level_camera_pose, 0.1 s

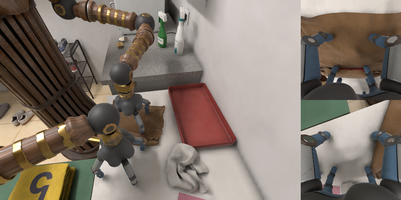R -142 575 201, -3 100 -3, 83 4 56, 165, tips 0 -92 179, 92 0 179, 0 92 179, -92 0 179. L -119 578 404, 0 100 0, 82 0 57, 149, tips 0 84 179, 84 0 179, 0 -85 179, -84 0 179. Base. Camera 1419, -4 74 68, 100 5 0
R465644300497600497583504556165t500500500i500500500m500500500r500500500 L470645351500600500582500557149t500500500i500500500m500500500r500500500 B500500500

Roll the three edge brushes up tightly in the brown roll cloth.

R465644300497600497583504556164i500501499 L470645350500600500582500557150
